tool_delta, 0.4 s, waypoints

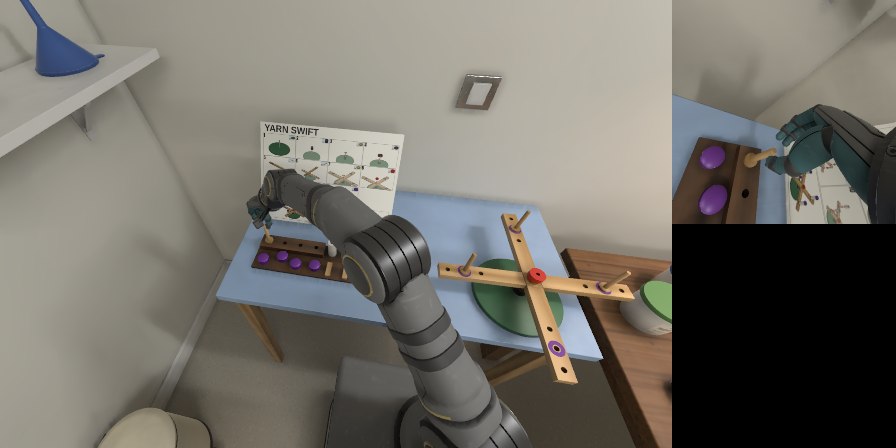R -200 567 486, 0 100 0, -77 0 64, 26, tips 13 20 104, 18 58 105, 4 59 105. Base. Camera 681, 0 76 65, 100 0 0

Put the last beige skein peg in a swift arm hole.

R499500570500500500491t500504499i500497499m500497499 B500500500
